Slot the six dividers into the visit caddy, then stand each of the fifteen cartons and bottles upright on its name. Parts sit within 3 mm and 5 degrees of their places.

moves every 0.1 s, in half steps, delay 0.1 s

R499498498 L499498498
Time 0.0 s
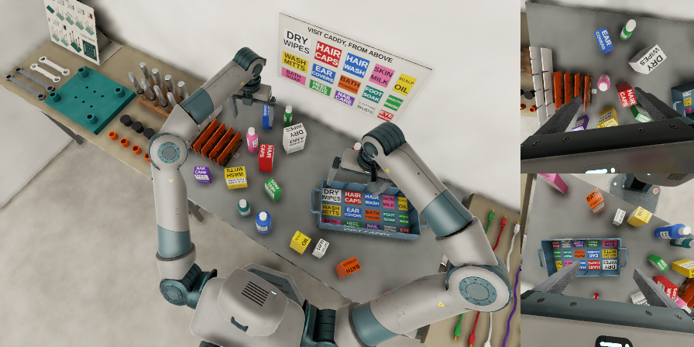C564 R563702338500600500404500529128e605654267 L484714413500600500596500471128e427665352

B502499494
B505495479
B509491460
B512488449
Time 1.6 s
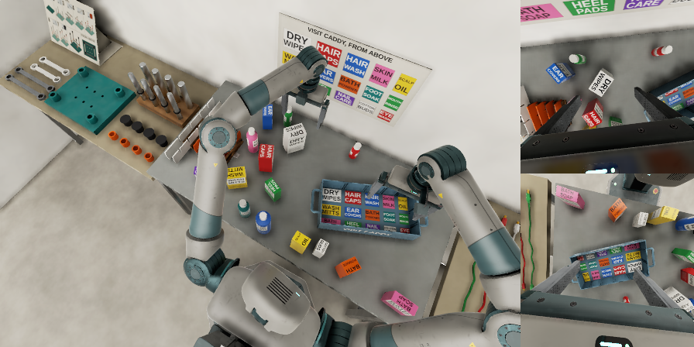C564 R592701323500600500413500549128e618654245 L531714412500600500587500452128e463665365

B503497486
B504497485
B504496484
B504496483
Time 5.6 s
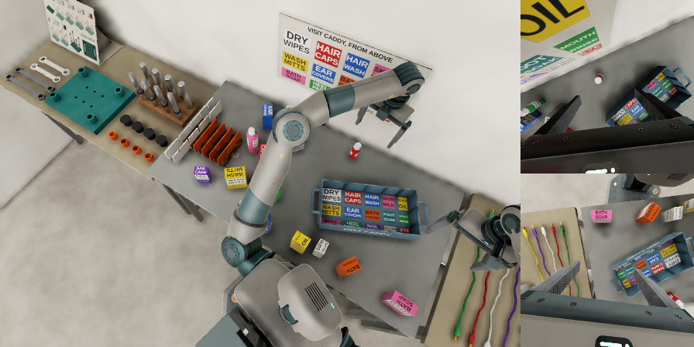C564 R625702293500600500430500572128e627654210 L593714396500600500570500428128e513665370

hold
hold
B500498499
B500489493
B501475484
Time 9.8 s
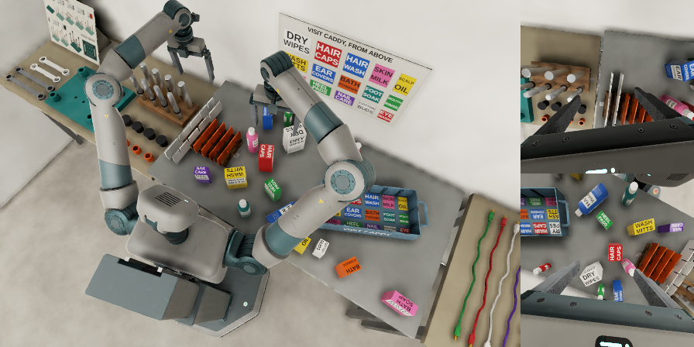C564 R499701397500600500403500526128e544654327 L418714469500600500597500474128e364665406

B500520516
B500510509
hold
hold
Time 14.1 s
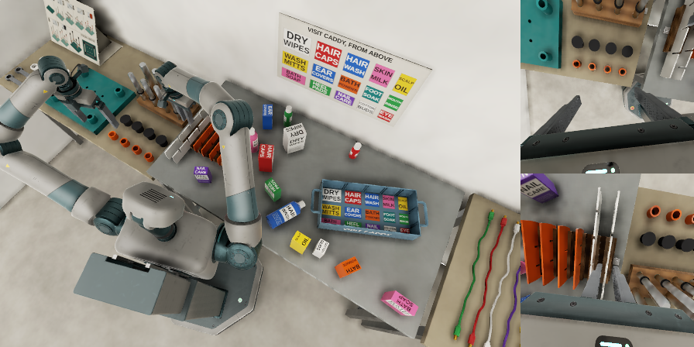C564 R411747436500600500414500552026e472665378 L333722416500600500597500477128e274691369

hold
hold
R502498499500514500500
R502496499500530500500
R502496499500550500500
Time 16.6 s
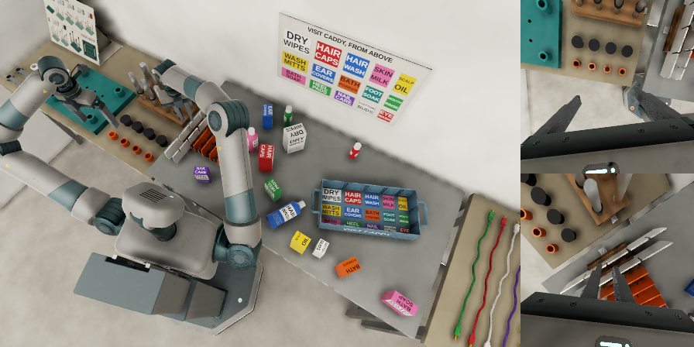C564 R411744436500600500598500518026e470663376 L333721416500600500597500477128e274691369

R502496499500580500500
R503498497500576500500e502508509
R503500497500568500500
R500506498500554500500
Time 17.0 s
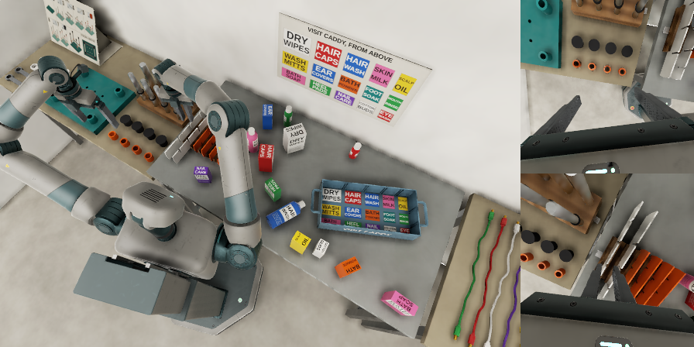C564 R411744436500600500596500470026e470663376 L333721416500600500597500477128e274691369

R500512498500538500500e493504504
R500512498500524500500e500510510
R501510496500514500500e505512512
Re504510509
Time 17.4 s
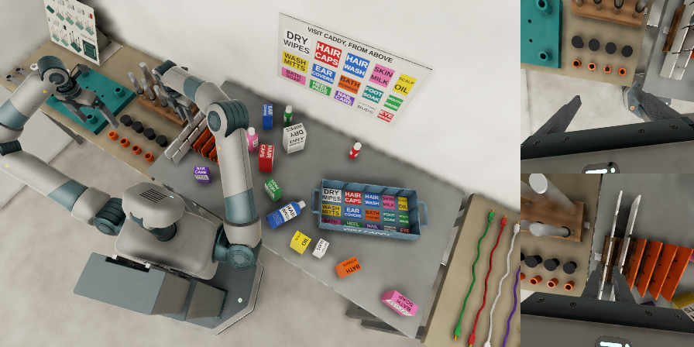C564 R411746436500600500586500449026e470663376 L333721416500600500597500477128e274691369

hold
hold
hold
R502498499
hold
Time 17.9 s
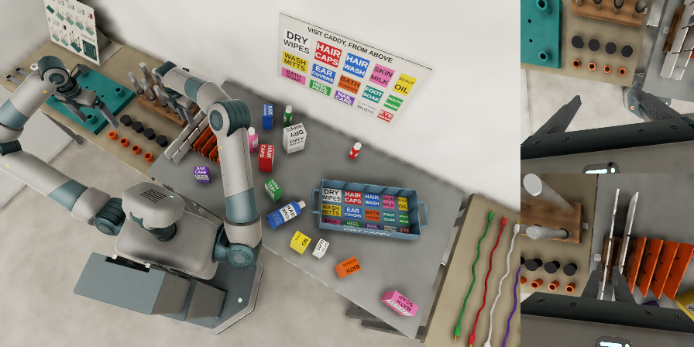C564 R411746436500600500585500448026e471664377 L333721416500600500597500477128e274691369

Re499500506 Le498500501
hold
Re498490508 Le494494500
R501500496e498488510 Le494492500
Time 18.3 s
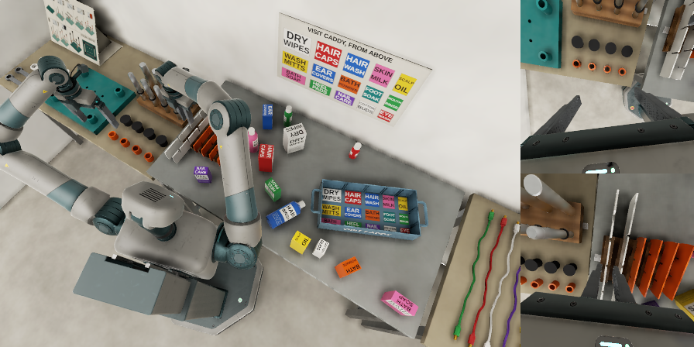C564 R411746436500600500585500448026e471663377 L333721416500600500597500477128e274691369

Re498484510 Le492488500
Re497484512 L501500496e491490502
R502500499e497482512 Le491488502
Re497478514 Le489486501
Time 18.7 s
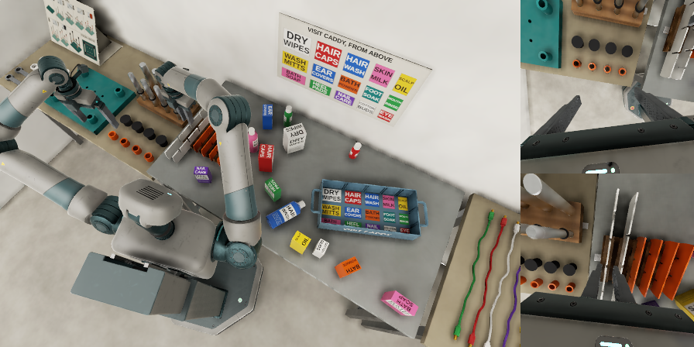C564 R411746436500600500585500448026e471659378 L333721416500600500597500477128e272688369

Re497476514 Le489484501
Re496474516 L502500499e489482501
Re496474516 L502500499e489480501
Re496472517 Le490478500
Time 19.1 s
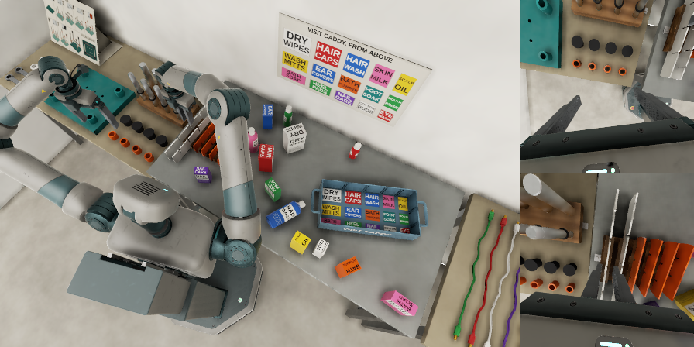C564 R411746436500600500585500448026e471654380 L333722416500600500597500477128e271685369

Re494472517 Le490478500
Re494472517 Le490478500
Re494472517 Le490478500
Re494472517 Le490478500
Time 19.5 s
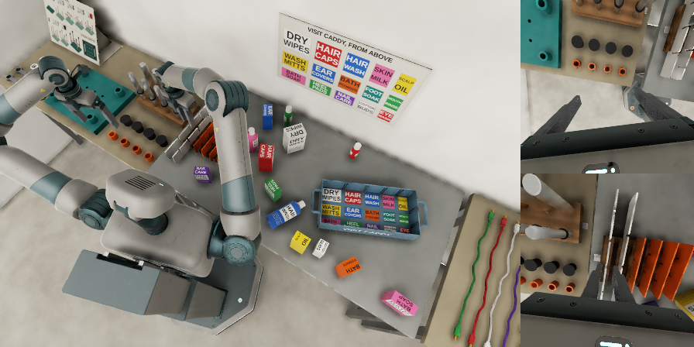C564 R411746436500600500585500448026e470648382 L333722416500600500597500477128e269681368

Re493474519 Le492476500
Re491474518 Le492476500
Re491474518 Le492476500
Re491474518 Le492474500
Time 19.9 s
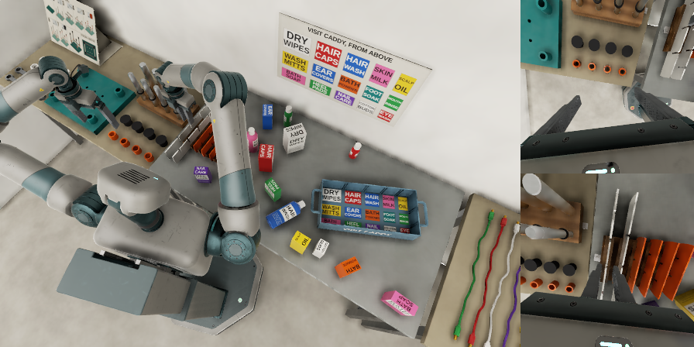C564 R411747436500600500585500448026e469643385 L333722416500600500597500477128e267676368

Re491474518 Le492474498
Re489476518 Le492472498
Re489478518 Le494472499
Re490478516 Le494472499
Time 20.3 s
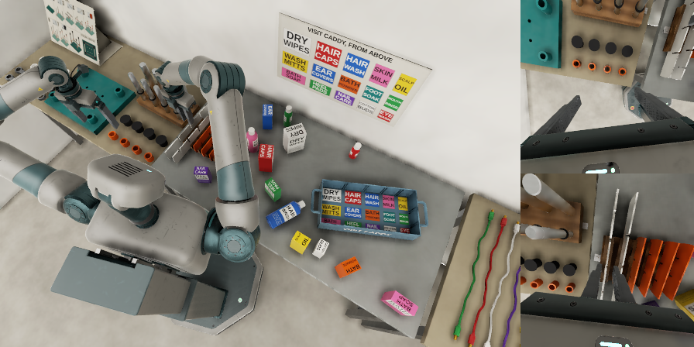C564 R411747436500600500585500448026e468637388 L333722416500600500597500477128e266671368

Re490478516 Le494472499
Re490480516 Le494472499
Re490480516 L501496496e496472499
Re490482516 Le496470499
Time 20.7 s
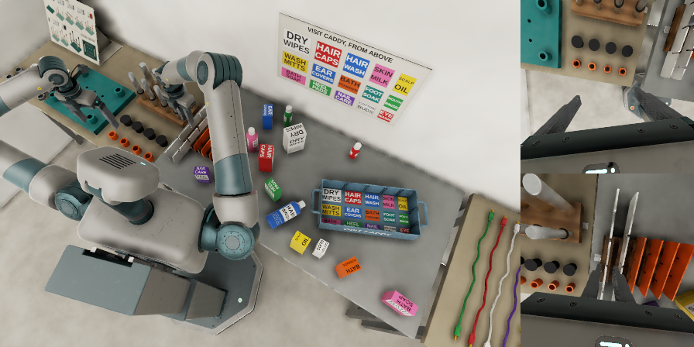C564 R411747436500600500585500448026e467633390 L333722416500600500597500477128e265666368

Re490482516 Le496470499
Re490482516 Le496468499
Re490484514 Le498472501
Re491490512 Le498476501
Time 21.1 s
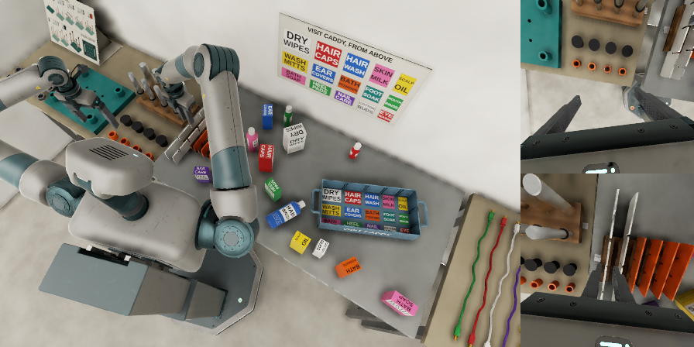C564 R411747436500600500585500448026e465629392 L333722416500600500597500477128e264661367

R502496499e494492509 Le500482502
Re494496507
Re494496507 Le500488500
R501496496 L502494499
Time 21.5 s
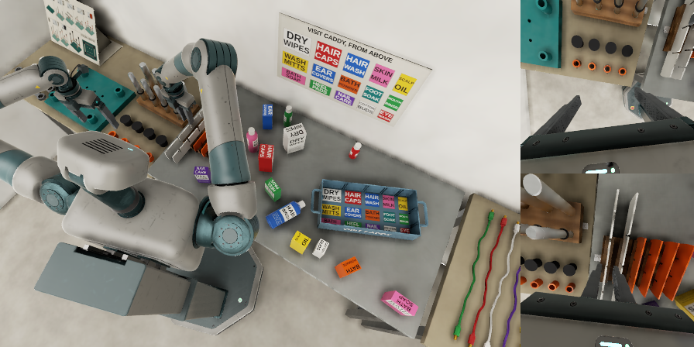C564 R411747436500600500585500448026e464627393 L333722416500600500597500477128e264658367

hold
hold
hold
R502514499e505520512
R502532499e513540522
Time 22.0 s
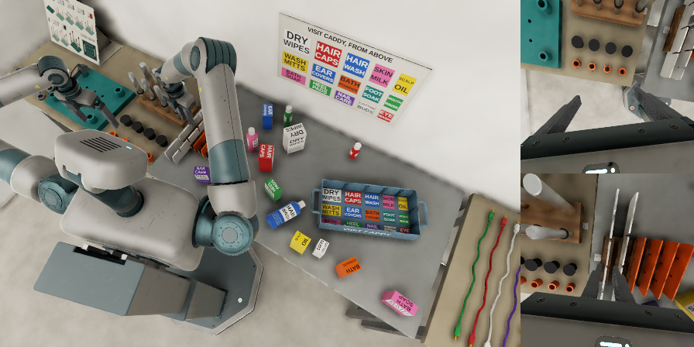C564 R411746436500600500585500448026e464627394 L333721416500600500597500477128e264657368

R502552499e521562530
R502560499e525574531
R500552498502500500500e522566526
R500534498e516548518
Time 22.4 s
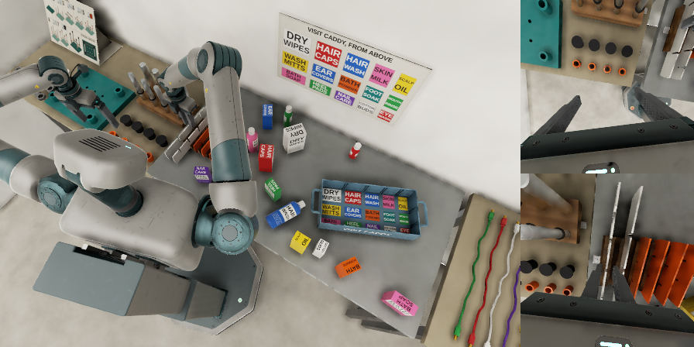C564 R411756436500600499585499448026e468638399 L333721416500600500597500477128e264657368

R500514498
hold
L501498496
R500498498
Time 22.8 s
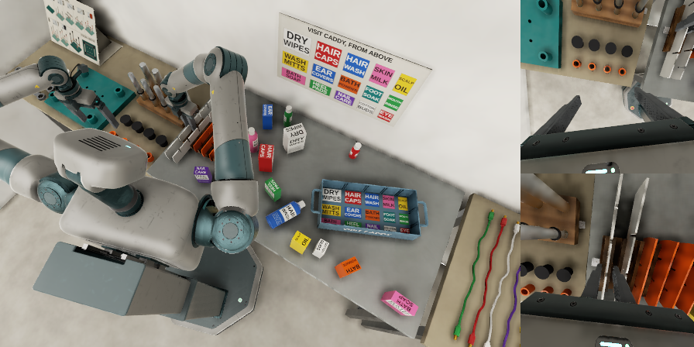C564 R411759436500600500585500448026e470640400 L333721416500600500597500477128e264657367

hold
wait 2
R502498499500500500474
hold
hold
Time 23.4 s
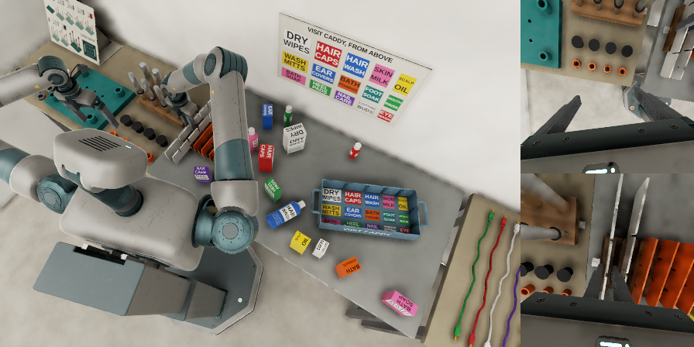C564 R411759436500600500585500448003e469640400 L333721416500600500597500477128e264657367

hold
R503494497
R501476496e512502501
R501450496e527498501
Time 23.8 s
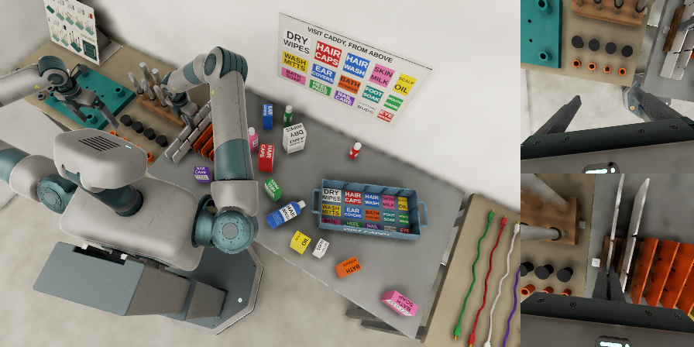C564 R411758436500600500585500448003e470640400 L333721416500600500597500477128e264657367

R503414497e546488497
R510388494e548466489
R531382483500504500500
R555390469500510500500
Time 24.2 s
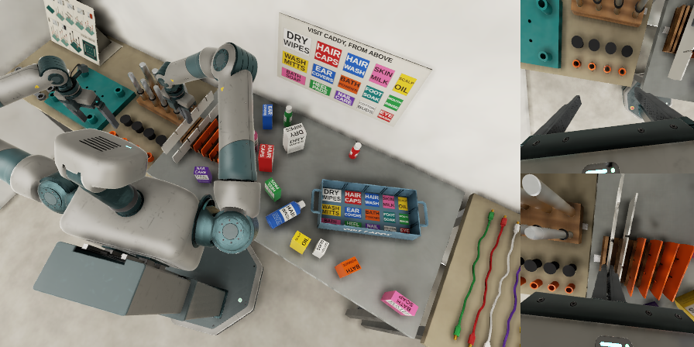C564 R413742436500600501585500447003e478634398 L333721416500600500597500477128e264657367

R582412454500516500500
R600432447498518500500
R612446441498520500500
R616452440498520500500
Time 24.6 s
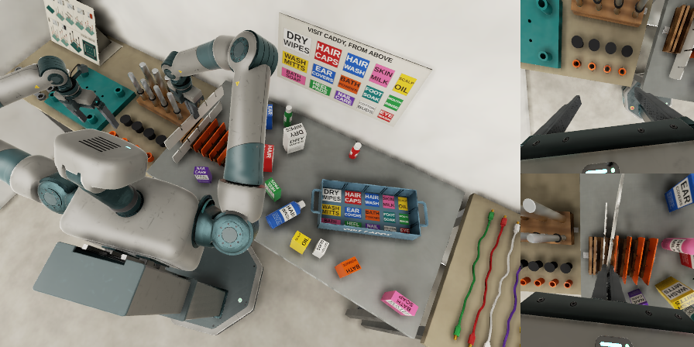C564 R429728428500600501579500439003e494620390 L333721416500600500597500477128e264657367

R616452438498522500500
R616454438498522500500
R616454438498522500500
R616454438498520500500
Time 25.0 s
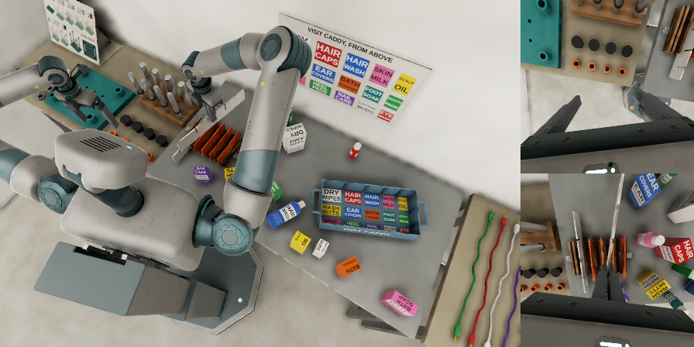C564 R448720418500600501571501429003e513611379 L333721416500600500597500477128e264658367

R618456439498520500500
R619462437498522500500
R621476438498522500500e613502419
R621490436498522500500e626534424
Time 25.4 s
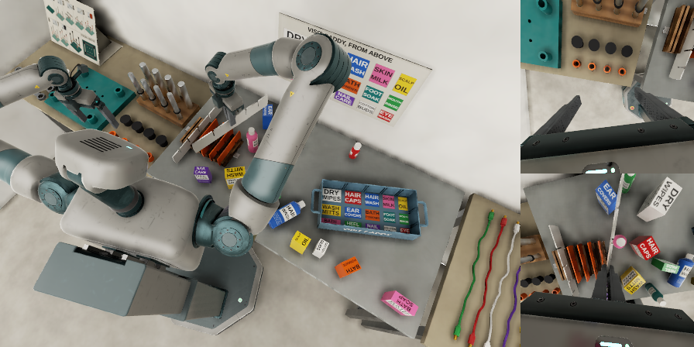C564 R469714407500600501561501421003e531607364 L333721416500600500597500477128e264658367

R623504436498522500500e632558426
R623514436500522500500e633576420
R623518438500522498500e620576415
R621520438500522498500e616586407
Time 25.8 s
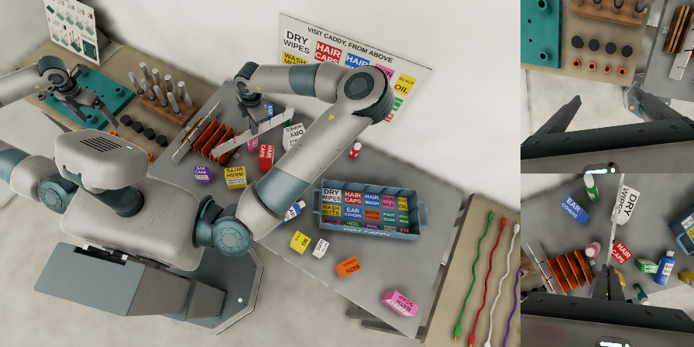C564 R490715397499600501550501414003e555618349 L333721416500600500597500477128e264658367

R621520438499522498500e603586400
R621520436498522500500e598598390
R621520438498522500500e585592383
R621520438500522500500e574598378
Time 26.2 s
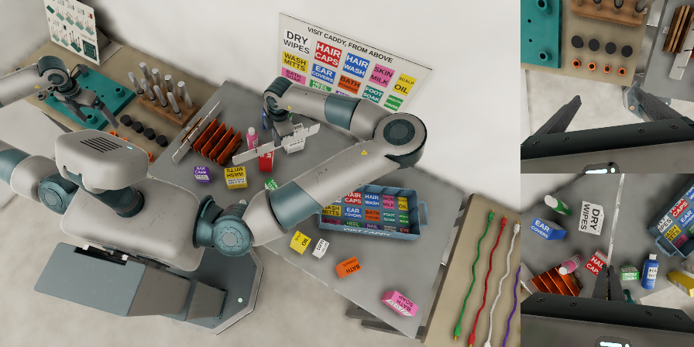C564 R511719386499600501538501408003e573634329 L333721416500600500597500477128e264658367

R621520438500522498500e562600375
R621520438499522498500e550594374
R621520438499522498500e535588377
R621520438499522498500e524584378
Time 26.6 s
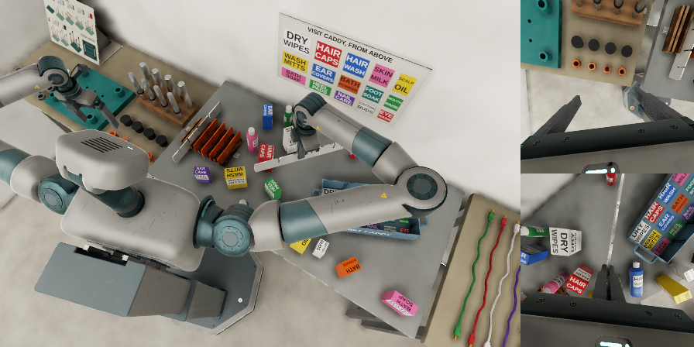C564 R532723376499600501526501403003e583651307 L333721416500600500597500477128e264657367

R621520438499522498500e515586382
R623518438499522498500e506582386
R621518438498522500500
R620518439500522498500
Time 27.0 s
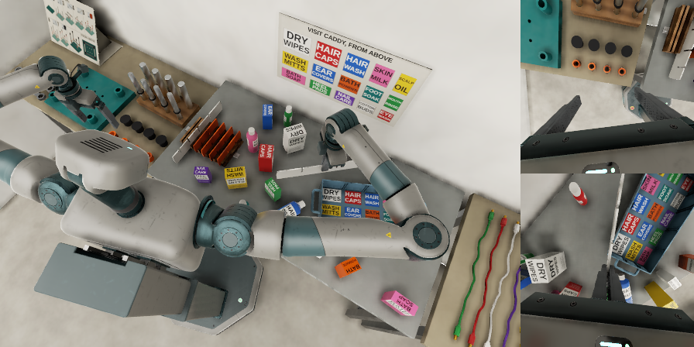C564 R553726365499600501512501401003e585667286 L334721416500600500597500477128e264657367

R620520439500522498500
R622518440500522498500
R623518438499522498500
R620520439499522498500
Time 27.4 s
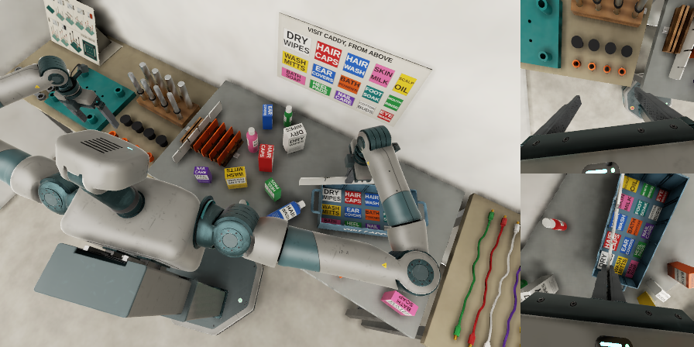C564 R574730355499600501499501400003e582679271 L334721416500600500597500477128e264657367

R609528443499520498500
R595536452499516498500
R566540467499510498500
R537538483500506498500
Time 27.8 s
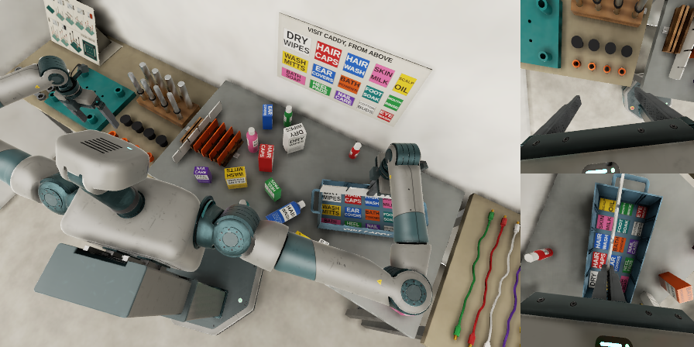C564 R591736346499600500488500401003e579685263 L334721416500600500597500477128e264657367

R516530494
R505518497e499492496
R500508498
hold
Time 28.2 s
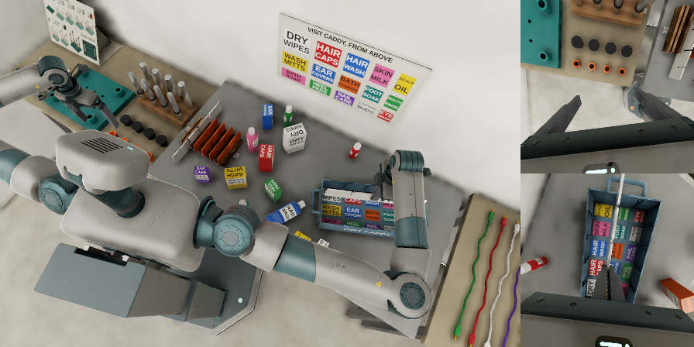C564 R594741345500600500487500401003e578684262 L334721416500600500597500477128e264657367

hold
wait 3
R498498501
hold
R498498501
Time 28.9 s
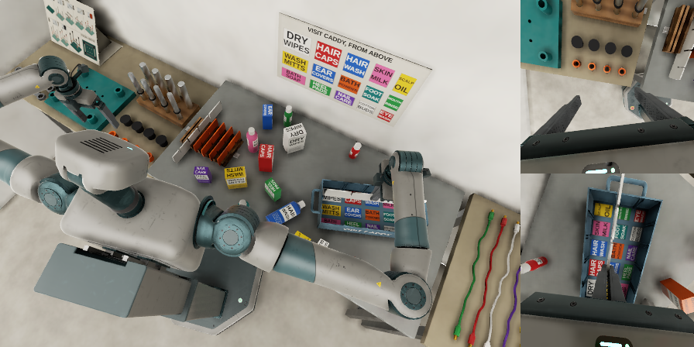C564 R593741345500600501487501401003e579684262 L334721416500600500597500477128e264657367

hold
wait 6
R497516497
R497534497
R497554495
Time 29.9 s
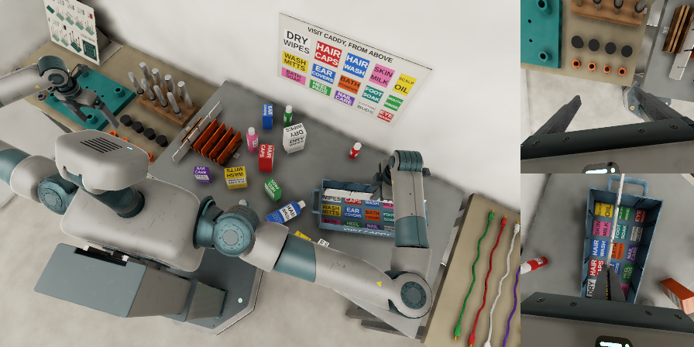C564 R593742346500600501487501401003e578684262 L334721416500600500597500477128e264657367

R499564498
R499570498500500500500
R499568498e501504504
R499554498e501498502
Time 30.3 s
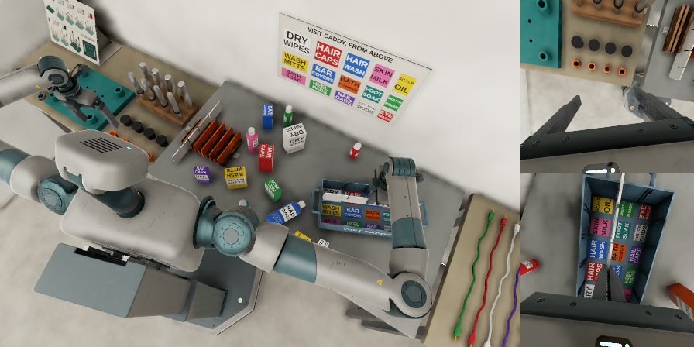C564 R593754345500600500487500401003e578684262 L334721416500600500597500477128e264657367

R498536500
R498518500
R498506500500500500513
hold
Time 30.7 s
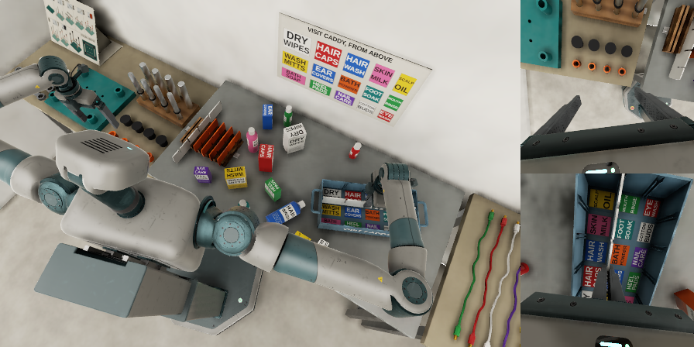C564 R593760345500600500487500401008e579683262 L334721416500600500597500477128e264657367

hold
hold
R499494498
R499474498
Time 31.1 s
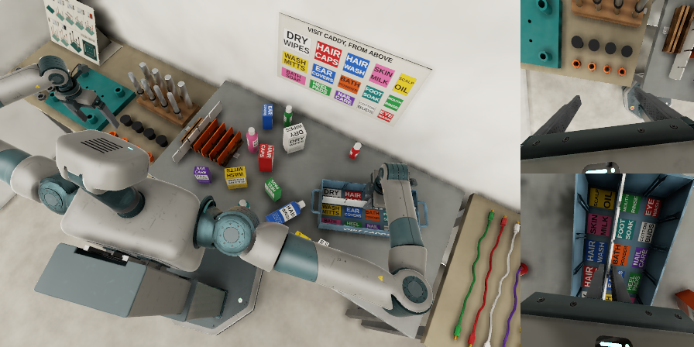C564 R593761345500600500487500401016e579683262 L334721416500600500597500477128e264657367

R499450498
R496418501
R484398506500498500500
R455404522500492500500e508492518
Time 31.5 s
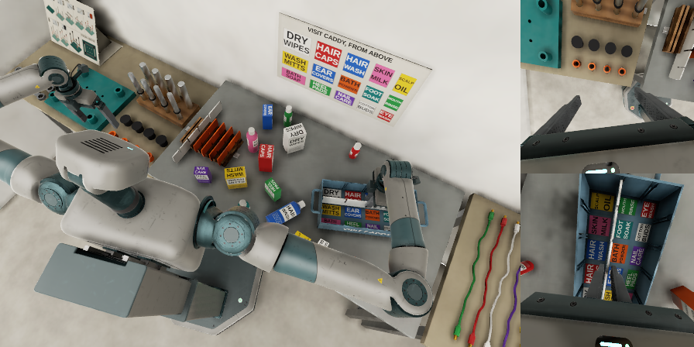C564 R593751346500600500487500401016e579683262 L334721416500600500597500477128e264657367

R420426538500484500510
R389452555500478500500
R368466564500474500500
R357474569500472500500
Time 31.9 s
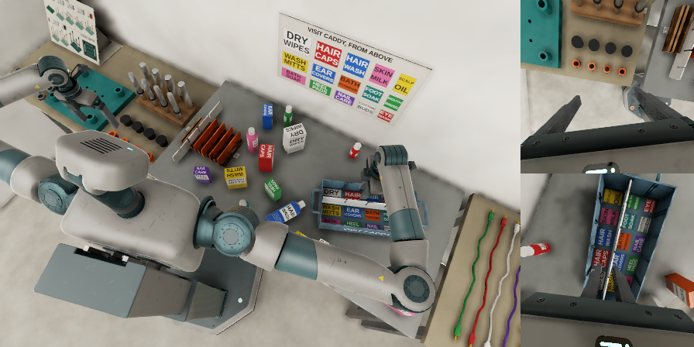C564 R579739353501600500497500400026e581678270 L334721416500600500597500477128e264657368

R352476570500472502500
R352478570500472502500
R352478570500472502500e512426633
R350478572500472502500e505420644
